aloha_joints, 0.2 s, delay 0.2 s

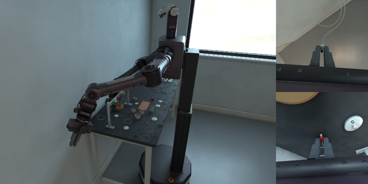R joints 51 0 -84 42 -40 -12 55, 535 104 16, 17 41 -89, -86 50 7, 8. L joints 104 92 -117 71 -52 -14 -154, 424 748 260, 28 41 -87, -59 -64 -50, 8. Torso joints 880. Base. Camera -54 1323 885, 23 -87 -44, -97 -26 1
[1.816, 1.600, -2.049, 1.241, -0.914, -0.238, -2.681, 0.08, 0.885, -0.006, -1.458, 0.728, -0.693, -0.210, 0.965, 0.08, 0.880, 0.000, 0.000, 0.000]

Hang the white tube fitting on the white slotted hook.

[1.770, 1.621, -2.082, 1.257, -0.793, -0.185, -2.579, 0.00, 0.893, 0.033, -1.444, 0.800, -0.718, -0.238, 0.988, 0.26, 0.880, 0.000, 0.000, 0.000]
